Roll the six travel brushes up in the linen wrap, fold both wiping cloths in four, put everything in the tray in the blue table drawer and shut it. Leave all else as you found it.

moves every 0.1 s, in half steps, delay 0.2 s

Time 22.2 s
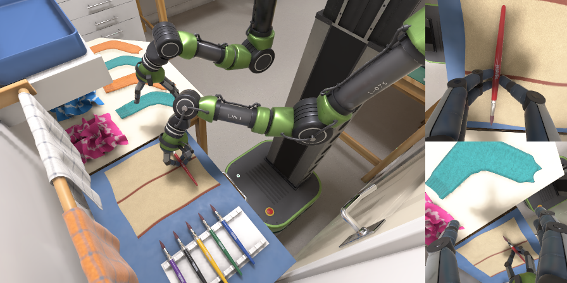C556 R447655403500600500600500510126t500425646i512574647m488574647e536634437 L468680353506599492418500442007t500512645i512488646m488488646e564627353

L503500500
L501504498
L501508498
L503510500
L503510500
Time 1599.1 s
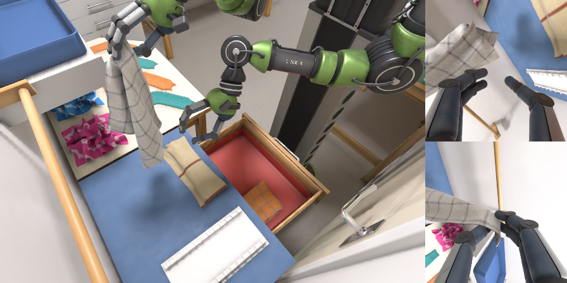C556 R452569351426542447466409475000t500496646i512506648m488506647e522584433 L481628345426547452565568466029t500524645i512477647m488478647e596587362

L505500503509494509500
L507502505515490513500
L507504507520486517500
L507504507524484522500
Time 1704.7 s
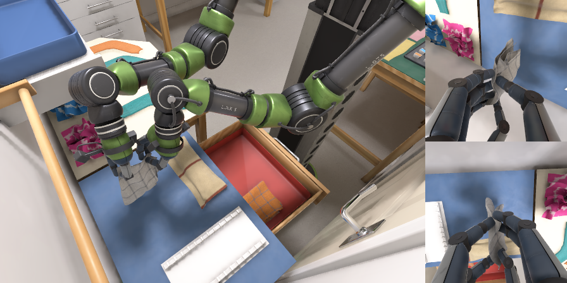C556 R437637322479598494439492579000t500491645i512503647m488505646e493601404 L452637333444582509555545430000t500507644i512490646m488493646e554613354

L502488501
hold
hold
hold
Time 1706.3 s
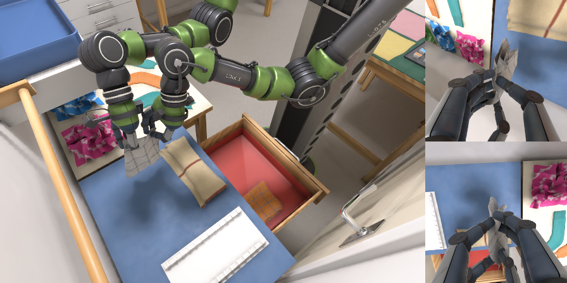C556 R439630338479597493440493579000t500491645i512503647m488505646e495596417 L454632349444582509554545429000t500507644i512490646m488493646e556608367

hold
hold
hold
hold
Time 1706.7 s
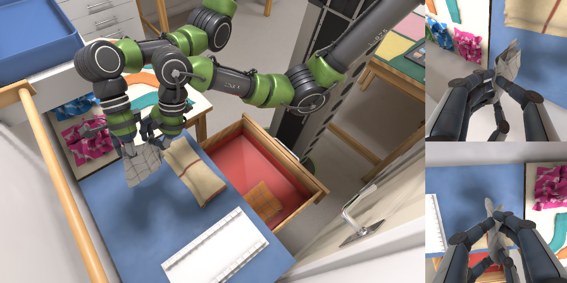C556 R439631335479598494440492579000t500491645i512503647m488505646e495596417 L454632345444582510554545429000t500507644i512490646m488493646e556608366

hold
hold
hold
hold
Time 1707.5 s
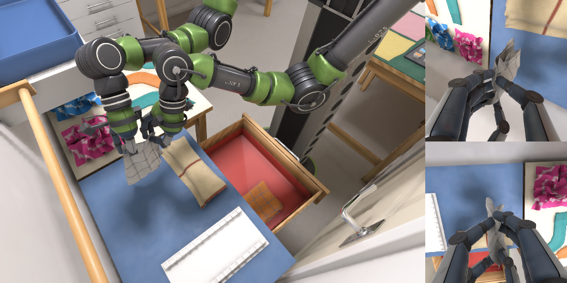C556 R439631336479598494440492579000t500491645i512503647m488505646e495596417 L454632346444582510554545429000t500507644i512490646m488493646e556608366

hold
hold
hold
hold
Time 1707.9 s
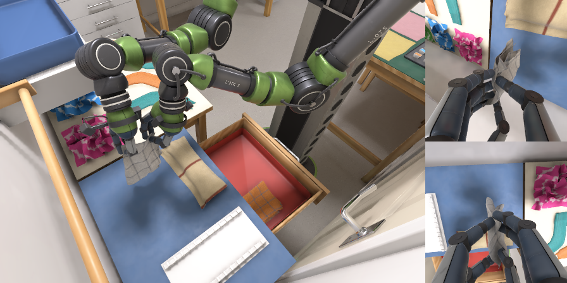C556 R439631335479598494440492579000t500491645i512503647m488505646e495596417 L454632346444582510554545429000t500507644i512490646m488493646e556608366

hold
hold
hold
hold
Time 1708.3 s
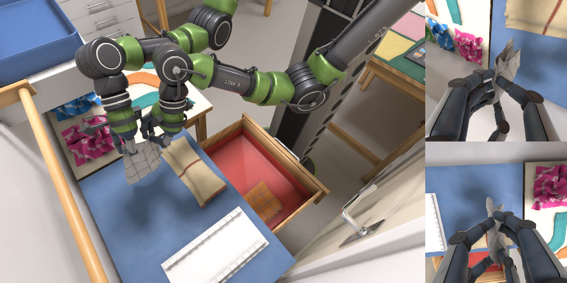C556 R439631336479598494440492579000t500491645i512503647m488505646e495596417 L454632346444582510554545429000t500507644i512490646m488493646e556608366

hold
hold
hold
hold
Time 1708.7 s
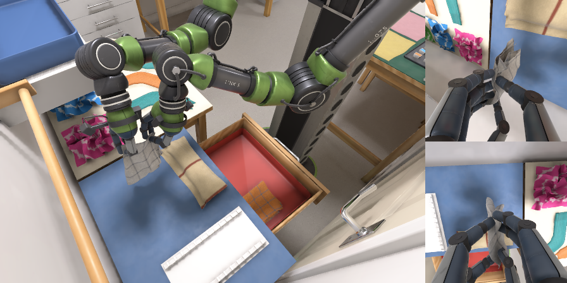C556 R439631336479598494440492579000t500491645i512503647m488505646e495596417 L454632346444582510554545429000t500507644i512490646m488493646e556608366

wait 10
R508498506 L508500506
R515498510 L515500510499500502500
R525500520 L525500520
R533500526499502502500 L533498526498500503500
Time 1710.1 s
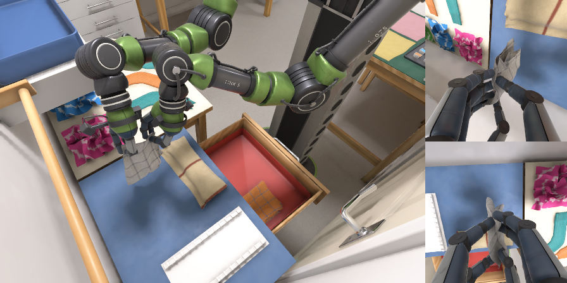C556 R439631336479598494440492579000t500491645i512503647m488505646e495596417 L454632346444582510554545429000t500507644i512490646m488493646e556608367

R540500530 L539498532498498503500
R542500534 L542498534498498503500
R544500535 L544498535498500503500
R544500535499502502500 L545500534497500505500
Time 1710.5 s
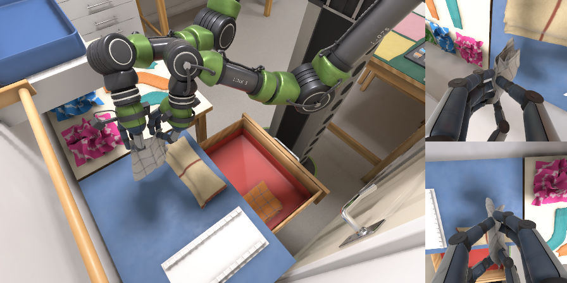C556 R444631340478597493440492580000t500491645i512503647m488505646e499601421 L459632350443582509554545429000t500507644i512490646m488493646e561611369

R545502534 L545500534
R544502535500502503500 L545500537498500503500
R544500535 L544500535498500503500
R542500537 L542500537497500505500
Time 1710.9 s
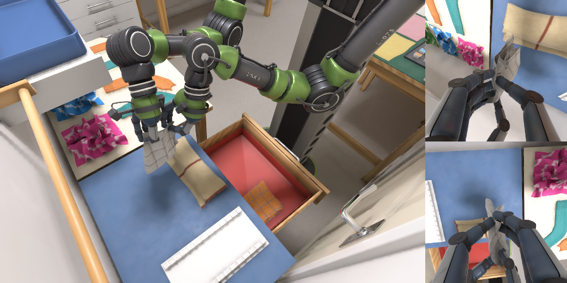C556 R452632346477597493441492580000t500491645i512503647m488505646e506606427 L467632357441580507553545428000t500507644i512490646m488493646e570614371

R542502537 L542500537
R540502538499502502500 L540502540499498504500
R538502539 L537502541
R536502542500502503500 L536502542500500503500
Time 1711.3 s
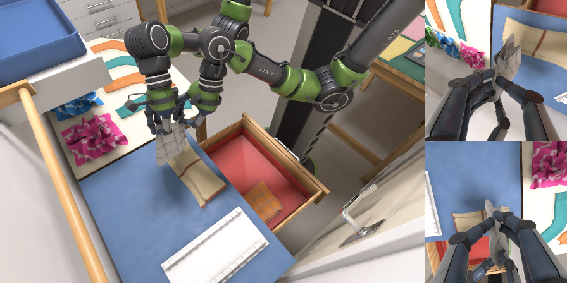C556 R460632353476597493441491581000t500491645i512503647m488505646e513611435 L475633364439579505552545428000t500507644i512490646m488493646e580617374

R535502544 L536502542500500503500
R533504543503500502500 L535504544500500503500
R532504545 L532504545500500503500
R531504546 L531504546500500503500
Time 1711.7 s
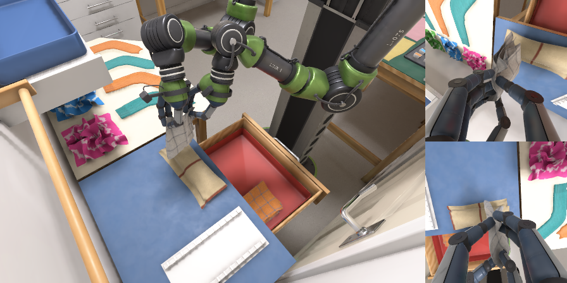C556 R465632360475597493442491581000t500491645i512503647m488505646e517614440 L481633371437578505552546428000t500507644i512490646m488493646e585618375

R530504548502500501500 L530504548502500504500
R528504547503500502500 L529504550
R528504547 L529504550503500502500
R528504547503500502500 L528502547
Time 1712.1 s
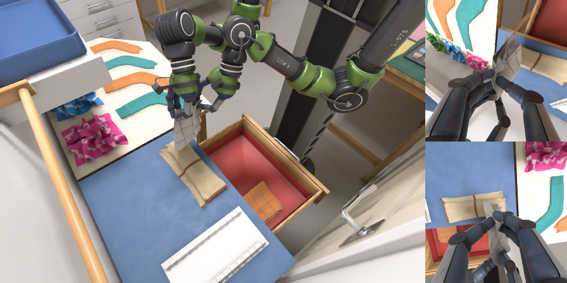C556 R471633369474596494442489581000t500491645i512503647m488505646e524617449 L487634380435576505551548428000t500507644i512490646m488493646e592618375

R527504548 L528504547503500502500
R527504548504500501500 L527504548502500504500
R527504548504500501500 L527506548
R528506547503500502500 L528506547502500504500
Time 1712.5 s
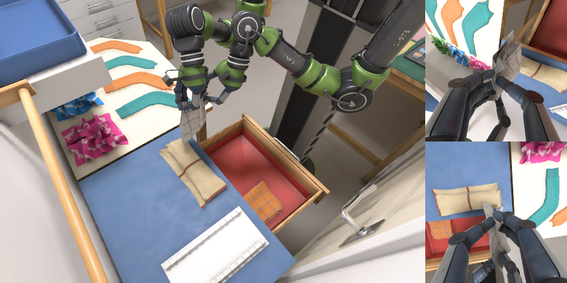C556 R476634378473596496442487581000t500491645i512503647m488505646e529618456 L491635389434575506551549429000t500507644i512490646m488492646e595619375

R528508547503502502500 L528508547
R528512547505502503500 L528512547503500502500
R528518544505500503500 L527518546503500502500
R525524542505500503500 L525524542505500503500
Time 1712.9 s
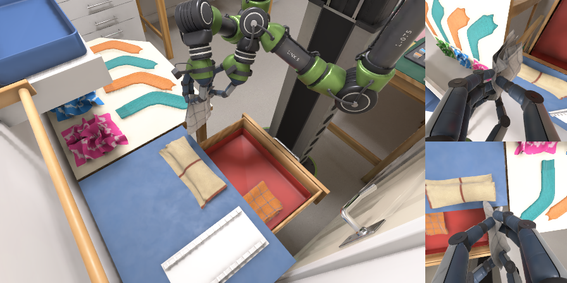C556 R481636386471596498443485581000t500491645i512503647m488505646e535619463 L496636397433574506550551430000t500507644i512490646m488492646e598619374

R521530537507500505500 L524530536505500503500
R520538531507500505500 L520538531506500502500
R517544521508500506500 L516544523506502502500
R513550516508500506500 L511550515506502502500
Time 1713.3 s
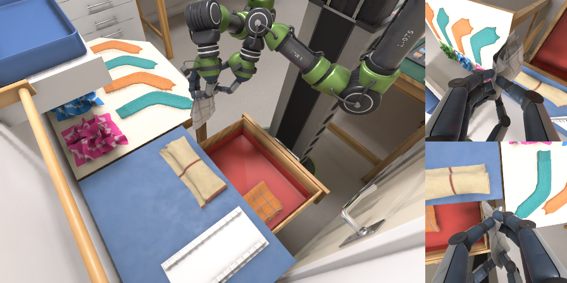C556 R484640393469595501443481580000t500491645i512503647m488505646e540618469 L499640404431572507549553431000t500507644i512490646m488492646e600619373

R509552509508500506500 L509552509506502502500
R507552507508500506500 L507552507506500502500
R507552507508500506500 L508552506506502502500
R507552507508500506500 L507552507508502503500
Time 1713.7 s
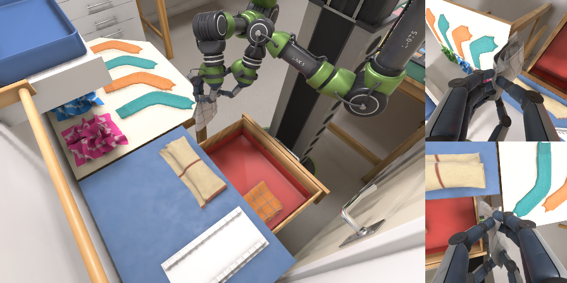C556 R486650397466594506444474579000t500491645i512503647m488505646e543618475 L502650408431571511548557433000t500507644i512490646m488492646e605618370

R507550507507500505500 L507550507
R507546505507500505500 L507546505505500503500
R505538503505500503500 L507536505
R505528503505500503500 L505528503504502501500
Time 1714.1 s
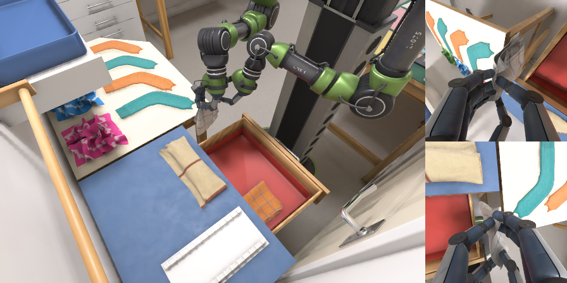C556 R487659398463592511445469577000t500491645i512503647m488505646e544617477 L502660409430570514547560435000t500507644i512490646m488492646e607618368

hold
hold
R502500501
hold
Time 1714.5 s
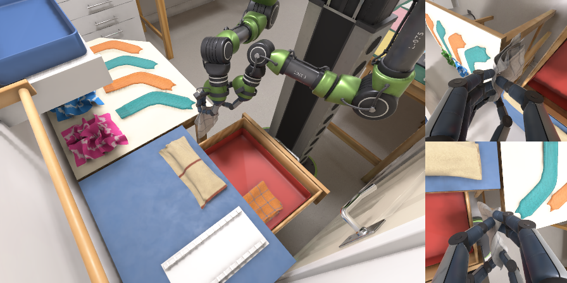C556 R488664398461591513445466576000t500491645i512503647m488505646e544617478 L503664409429569516546562436000t500507644i512490646m488492647e608618368

hold
hold
hold
R500500500
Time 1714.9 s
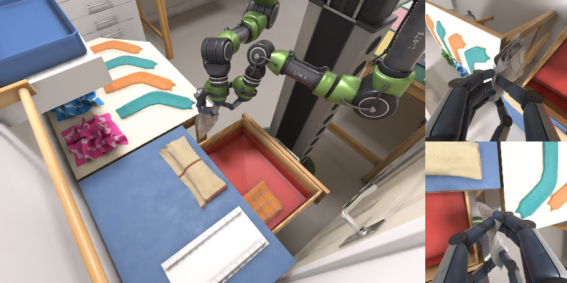C556 R488664398461591513445466576000t500491645i512503647m488505646e544617478 L503664409429569516546562436000t500507644i512490646m488492647e608618368

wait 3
R501500498 L502502501
R501512498e502512501 L502512501e500514500
R503530500e502530501 L502530501e500530500
R502546501e502544504 L502546501e500544500
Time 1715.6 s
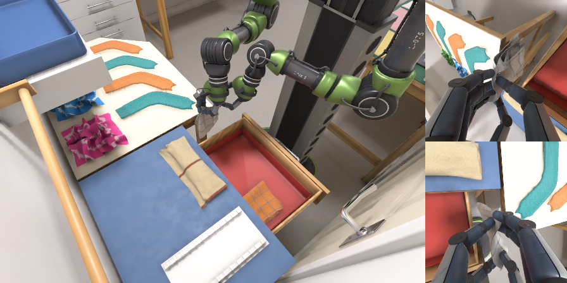C556 R487664398461591513445466576000t500491645i512503647m488505646e544618478 L503665409430569516546562436000t500507644i512490646m488492647e608618368

R502552501e502548504 L500552500e500550500
R500550500e502548501 L500550500e500550500
R502540501e502548501 L502540501e500548500
hold
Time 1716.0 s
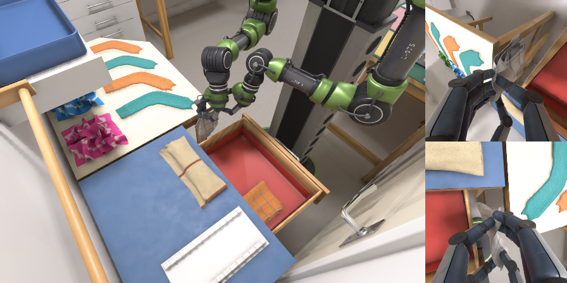C556 R488672398461591513445466576000t500491645i512503647m488505646e544624478 L503673409430569516546562436000t500507644i512490646m488492647e608625368

L503506500
hold
hold
hold
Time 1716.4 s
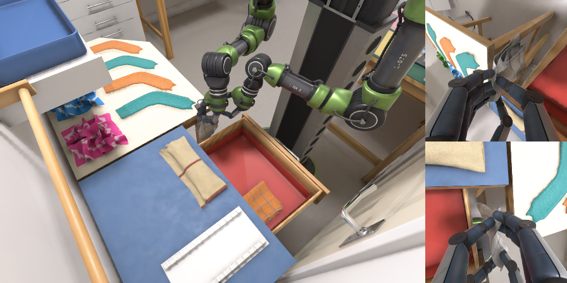C556 R488676398461591513445466576000t500491645i512503647m488505646e544630478 L503676409429569516546562436000t500507644i512490646m488492647e608631368

hold
hold
hold
hold
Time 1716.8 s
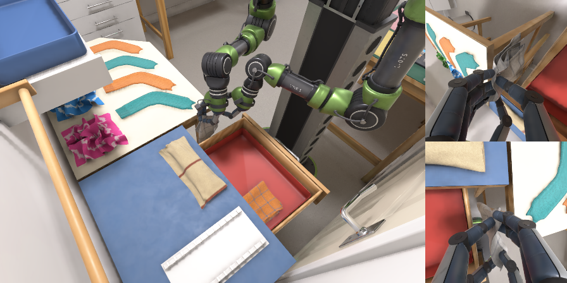C556 R488676398461591513445466576000t500491645i512503647m488505646e544630478 L503677409429569516546562436000t500507644i512490646m488492647e608631368

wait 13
R502502497 L504502498
R505504493 L506504495
R509510487500500503500 L510510490
R513512485502500504500 L513512485
R515516482 L514516480
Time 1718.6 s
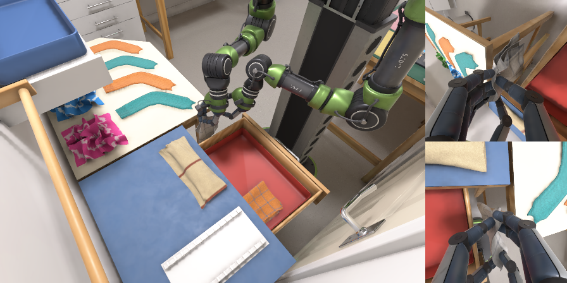C556 R488677398461591513446466576000t500491645i512503647m488505646e544630477 L503677409430569516546562436000t500507644i512490646m488492647e609630368

R517516480503500502500 L515516479502500501500
R516516477503500502500 L515518479
R516518477503500502500 L517518480
R518518478503498502500 L517518480502500501500
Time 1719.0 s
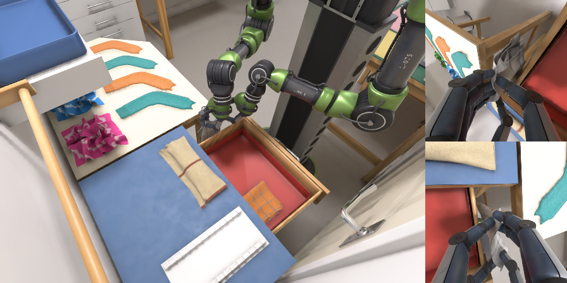C556 R490680394459590515446463576000t500491645i512503647m488505646e542630476 L506680405429569516546562436000t500507644i512490646m488492647e612630366

R517518480503500502500 L518518478
R515516479504500505500 L518518478
R518518478504500505500 L518518478
R518516478505500503500 L518518478503500500500
